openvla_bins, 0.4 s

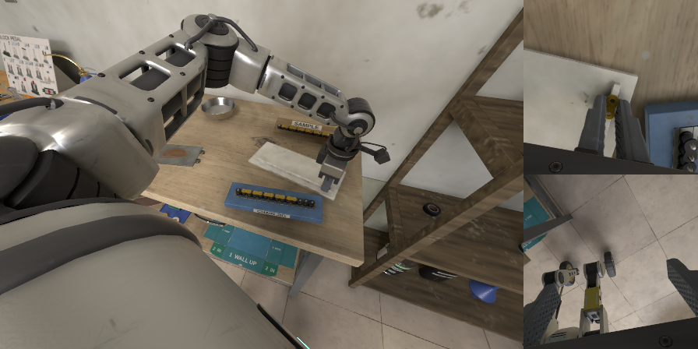R 426 125 147, 0 67 74, 78 46 -42, 110. L 182 29 516, 0 67 74, -52 63 -57, 11. Base. Head 39 48. Camera 428, 0 -67 -74

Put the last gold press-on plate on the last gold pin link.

128 128 128 128 128 128 255 119 118 108 128 118 116 1 128 128 128 128 128
